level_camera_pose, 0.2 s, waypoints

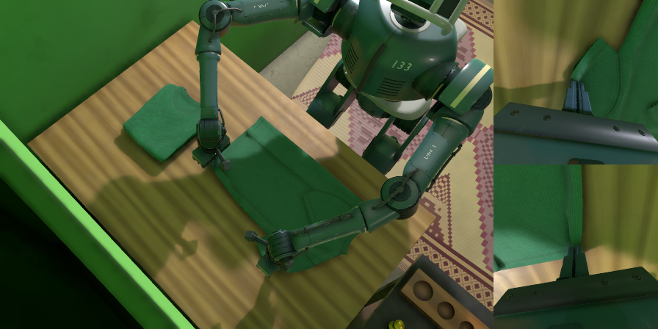R -70 1289 587, 0 100 -1, -70 -1 -72, 2. L 113 1286 272, -1 100 0, 70 1 71, 2. Base. Camera 1304, 3 91 41, 100 -3 0
R482822397500600499430499428002 L528822318499600500570501571002 B500500500

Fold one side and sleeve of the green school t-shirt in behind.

R483821397498600498430497428000 L529818318498600499570502571000
